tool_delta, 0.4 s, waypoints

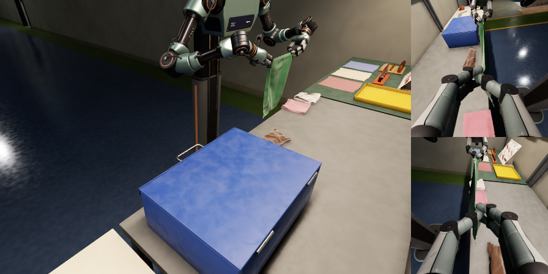R 288 309 1123, 65 49 58, 73 -18 -66, 0, tips 0 0 144, 12 2 146, -12 3 148. L 463 309 1317, -52 49 -70, -73 18 66, 0, tips 0 0 144, 12 -2 146, -12 0 146. Base. Camera 1458, 0 54 84, 100 0 0

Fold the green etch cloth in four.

R483470509502498503500t500526481i500477486m500473483 L483530509498498498500t500474481i500524486m500522487 B500500500
